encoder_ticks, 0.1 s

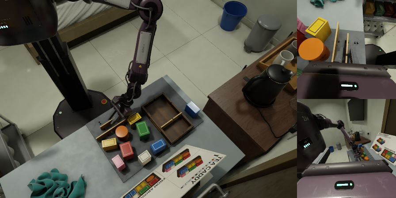R joints 37 97 -55 136 -3 52 -104, 319 -98 477, -8 99 -7, 99 8 -11, 110. L joints 63 66 -124 92 0 20 -135, 397 236 53, 24 -67 -71, -94 -34 0, 21. Torso joints 897. Base. Camera 845 272 1015, -46 16 -87, 29 96 2
2473,3147,1418,3600,2018,2643,863,110,2768,2796,639,3098,2043,2280,516,21,897,0,0,2048

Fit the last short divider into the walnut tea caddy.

2473,3147,1418,3600,2018,2643,863,110,2768,2796,639,3098,2042,2280,517,0,897,0,0,2048
